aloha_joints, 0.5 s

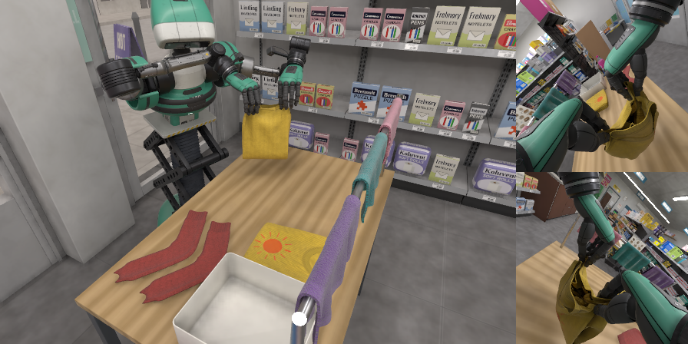R joints 124 30 -88 123 64 -84 84, 467 31 263, 20 4 -98, 96 20 21, 0, tips 15 39 126, 21 55 126, 3 53 126, -13 47 122, -27 49 109. L joints 81 49 -40 105 94 -79 -12, 526 121 273, 7 -15 -99, -46 87 -17, 0, tips 14 -40 125, 21 -53 126, 4 -53 125, -12 -47 122, -28 -49 109. Torso joints 170. Base. Camera 1228 -638 666, -62 56 -55, 68 74 -2
[1.408, 0.856, -0.704, 1.836, 1.640, -1.384, -0.205, 0.00, 0.014, -0.040, 0.125, 0.021, -0.053, 0.126, 0.004, -0.053, 0.125, -0.012, -0.047, 0.122, -0.028, -0.049, 0.109, 2.169, 0.525, -1.541, 2.147, 1.114, -1.462, 1.470, 0.00, 0.015, 0.039, 0.126, 0.021, 0.055, 0.126, 0.003, 0.053, 0.126, -0.013, 0.047, 0.122, -0.027, 0.049, 0.109, 0.170, 0.000, 0.000, 0.000]

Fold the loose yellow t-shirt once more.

[1.429, 0.872, -0.743, 2.001, 1.441, -1.335, 0.151, 0.00, 0.016, -0.058, 0.119, 0.020, -0.042, 0.122, 0.004, -0.048, 0.123, -0.012, -0.047, 0.122, -0.027, -0.049, 0.109, 2.117, 0.735, -1.508, 2.185, 1.163, -1.260, 1.157, 0.00, 0.017, 0.058, 0.119, 0.020, 0.043, 0.122, 0.004, 0.049, 0.124, -0.013, 0.047, 0.122, -0.027, 0.049, 0.109, 0.170, 0.000, 0.000, 0.000]
